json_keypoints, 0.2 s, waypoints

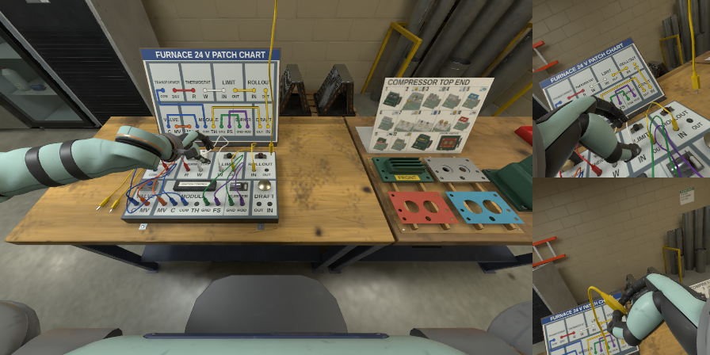R 502 -64 589, 44 76 -47, 86 -50 0, 3, tips 15 27 90, 16 47 92, 5 37 53. L 480 172 207, 17 -36 -92, -99 -6 -16, 37, tips 13 -15 104, 20 -64 105, 6 -64 105. Base. Head 0 49. Camera 112 1 587, 59 0 -80, 0 -100 0
{"right": {"points": [448.9, -155.0, 645.5, 492.3, -57.8, 588.8, 511.9, -69.3, 588.9], "thumb": [14.9, 27.0, 90.3], "index": [15.6, 47.3, 91.9], "middle": [5.4, 37.5, 52.9]}, "left": {"points": [459.3, 214.8, 317.3, 451.9, 169.8, 202.7, 507.7, 173.4, 211.7], "thumb": [12.9, -14.8, 104.2], "index": [20.1, -63.8, 105.3], "middle": [5.7, -64.2, 105.3]}, "base": [0.0, 0.0, 0.000], "head": [0.000, 0.851]}

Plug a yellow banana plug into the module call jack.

{"right": {"points": [448.8, -155.1, 645.5, 493.4, -58.7, 588.9, 510.7, -68.7, 588.9], "thumb": [15.8, 34.3, 87.2], "index": [16.5, 42.0, 89.5], "middle": [5.4, 37.5, 52.8]}, "left": {"points": [459.2, 214.8, 317.3, 451.9, 169.9, 202.7, 507.6, 173.5, 211.7], "thumb": [13.2, -14.1, 104.4], "middle": [5.6, -64.1, 105.4]}, "base": [0.1, 0.0, 0.000], "head": [0.001, 0.849]}
